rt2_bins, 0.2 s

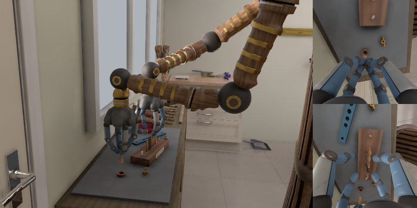R 624 19 134, 0 0 -100, -79 61 0, 80, tips 0 -56 179, 46 0 179, 0 44 179, -44 0 179. L 622 273 128, 0 -1 -100, -67 -74 1, 8, tips 0 13 179, 13 0 179, 0 -14 179, -14 0 179. Base. Camera 67 1138 568, 41 -88 -24, -90 -43 3

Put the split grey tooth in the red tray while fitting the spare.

0 124 136 127 128 126 125 181 128 134 128 122 128 128 128 122 128 134 128 128 128 128 128 128 128 128 255 128 128 128 128 128 128 128 128 128 128 128 128 128 128 128
